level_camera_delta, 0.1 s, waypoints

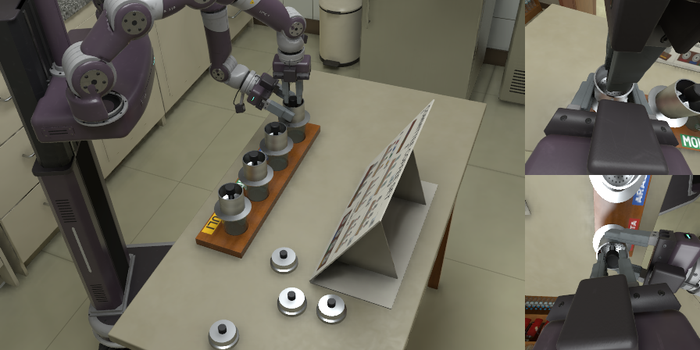R 16 979 1382, 0 100 0, -98 0 17, 24. L 15 1018 1383, 84 44 -33, -37 0 -93, 59. Base. Camera 1137, -5 67 74, 100 7 0

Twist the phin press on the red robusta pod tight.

R500500500500527500488 L500499500501499501492 B500500500
